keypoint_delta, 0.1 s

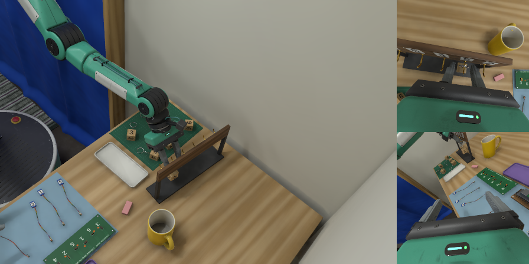R -397 1000 462, 76 45 47, 40 24 -88, 110. L 68 1038 666, 37 83 -41, -74 0 -67, 38. Camera 1963, 11 79 60, 99 -14 0

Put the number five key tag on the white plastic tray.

R500500500500500500500500500 L500499500527501525471501474
